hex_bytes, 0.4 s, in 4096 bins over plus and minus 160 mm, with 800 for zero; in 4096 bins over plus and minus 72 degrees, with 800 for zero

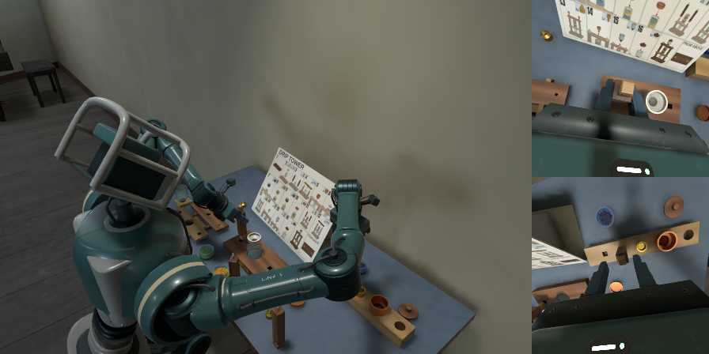R 235 726 807, 15 98 9, 59 -1 -81, 44. L -105 784 1021, 53 77 37, 57 0 -82, 25. Base. Camera 924, -1 51 86, 100 3 0

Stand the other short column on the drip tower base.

8008008008008008009A57D77C57EF80E7FD7E6FD6800800800
